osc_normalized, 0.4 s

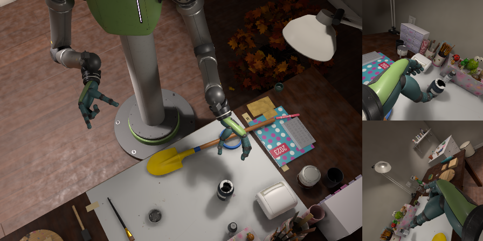R 503 -26 329, 66 75 -11, 75 -66 -4, 72, tips 15 -12 123, 15 105 124, 6 44 75, -10 40 66, -21 39 60. L 549 431 162, 80 -14 -59, -17 -99 0, 70, tips 15 -4 124, 21 -89 125, 4 -89 125, -12 -90 122, -27 -92 108. Camera 1053 317 1387, -46 -6 -89, -8 100 -3

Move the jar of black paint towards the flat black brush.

[0.000, 0.000, 0.000, 0.000, 0.000, 0.000, -0.49, 0.000, 0.000, 0.000, 0.000, 0.000, 0.000, 0.000, 0.000, 0.000, 0.000, 0.000, 0.000, 0.000, 0.000, 0.000, 0.243, -0.032, -0.260, 0.033, 0.118, 0.110, -0.46, 0.000, 0.000, 0.000, 0.000, 0.000, 0.000, 0.000, 0.000, 0.000, 0.000, 0.000, 0.000, 0.000, 0.000, 0.000]
